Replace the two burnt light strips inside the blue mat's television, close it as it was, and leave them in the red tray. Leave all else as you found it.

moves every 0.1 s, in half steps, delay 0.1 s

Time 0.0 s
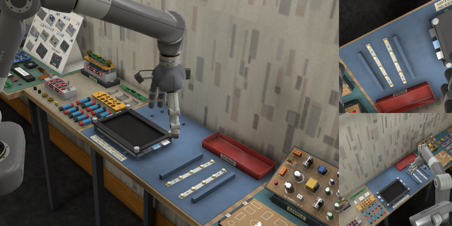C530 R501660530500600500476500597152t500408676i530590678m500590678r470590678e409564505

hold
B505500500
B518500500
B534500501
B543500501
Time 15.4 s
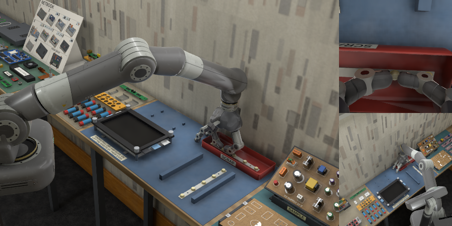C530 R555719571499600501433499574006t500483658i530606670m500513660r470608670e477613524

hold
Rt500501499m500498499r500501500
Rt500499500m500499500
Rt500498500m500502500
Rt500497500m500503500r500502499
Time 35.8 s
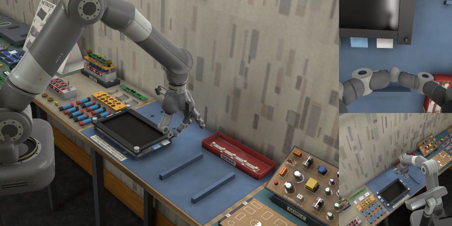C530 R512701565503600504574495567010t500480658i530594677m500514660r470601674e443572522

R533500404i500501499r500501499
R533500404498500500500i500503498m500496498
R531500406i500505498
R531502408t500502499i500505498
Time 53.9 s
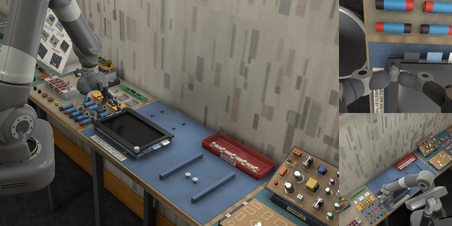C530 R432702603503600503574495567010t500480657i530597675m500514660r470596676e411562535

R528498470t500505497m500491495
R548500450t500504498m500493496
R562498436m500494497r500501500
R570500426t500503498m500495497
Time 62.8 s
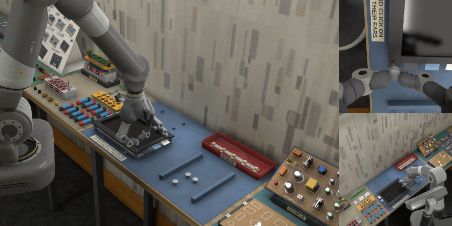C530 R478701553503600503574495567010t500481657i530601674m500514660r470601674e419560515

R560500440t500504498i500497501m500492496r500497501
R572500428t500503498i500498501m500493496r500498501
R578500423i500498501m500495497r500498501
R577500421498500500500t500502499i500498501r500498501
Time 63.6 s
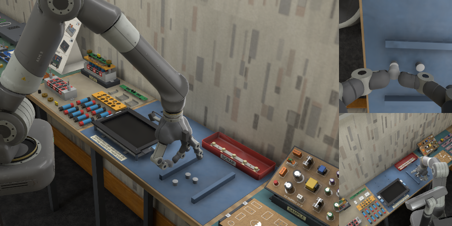C530 R508702523503600503574496567011t500480658i530597675m500514660r470597675e434565508

R542556460i500503498r500503498
R522564480i500504498r500504498
R508548494i500504498r500504498
R502524500
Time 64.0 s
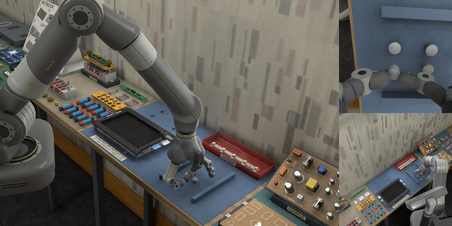C530 R516715515502600503574496567011t500480658i530601673m500514660r470601673e448574504

R498514502i500503499r500503499
R498514500i500502499r500502499
R500510500
hold
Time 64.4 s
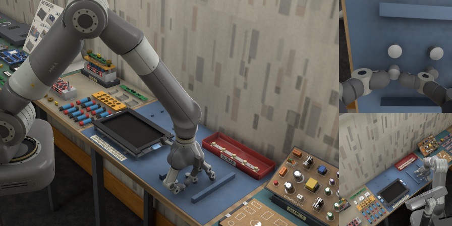C530 R516718515503600503574496567011t500480658i530604672m500514660r470604672e449575505

hold
Rt500501499m500499499
Rt500500499m500499500
Rt500498500m500502500
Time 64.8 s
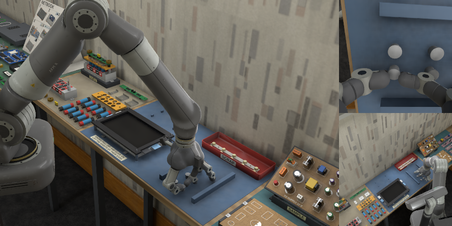C530 R516718515503600503574496567011t500480658i530604672m500514660r470604672e449575505

Rt500497500m500503500
Rt500495500m500505500
Rt500494500i500508495m500509500r500508495
Rt500496500i500514491r500514491
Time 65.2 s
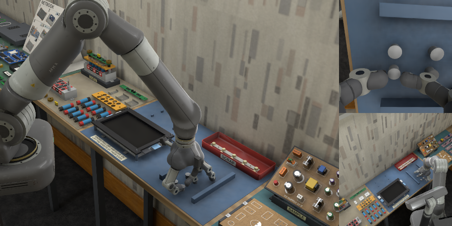C530 R516718515503600503574496567018t500476657i530604672m500518660r470604672e449575505

Ri500516489r500516489
Ri500512491r500512491
Ri500507494r500507494
R500496500i500504496r500504496
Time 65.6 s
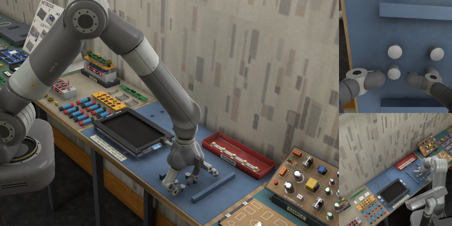C530 R516718515503600503574496567027t500473657i530621660m500524660r470621660e449575505

R500488500i500503497r500503497
R496470504i500504496r500504496
R492444512
R482434530
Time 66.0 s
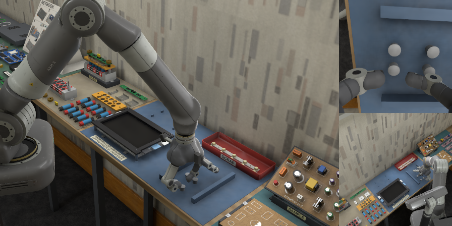C530 R515713516503600503574496567028t500473657i530621660m500524660r470621660e447573505

R466446554500500502500
R456468574
R451486586498500502500
R445496590
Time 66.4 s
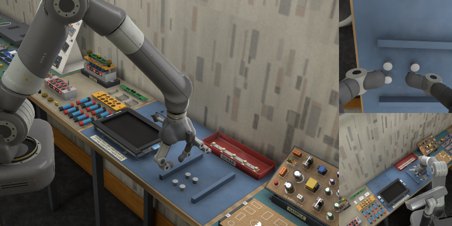C530 R508703529503600503574496567028t500473657i530621660m500524660r470621660e437567509

R445500592
R445500590500500502500
R445500590
R445500592500498502500
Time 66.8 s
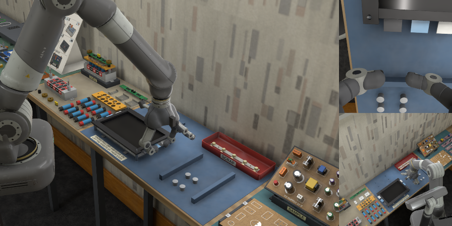C530 R495703549502600502574497567028t500473657i530621660m500524660r470621660e431565516

R445500592
R445500592500500502500
R445500590
R447500590498500502500
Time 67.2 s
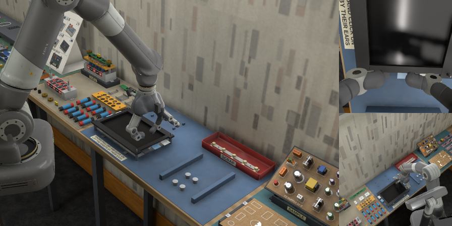C530 R481703573501600501574499567028t500473657i530621660m500524660r470621660e427565526

R447500590
R453500580
R460500564
R474500542
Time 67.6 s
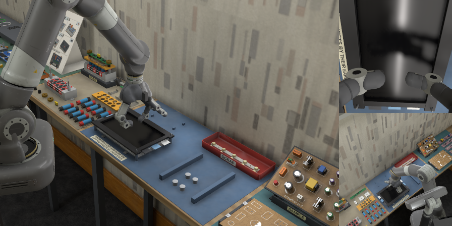C530 R470703590501600500574500567028t500473657i530621660m500524660r470621660e426566533

R488504518
R498504504
hold
hold
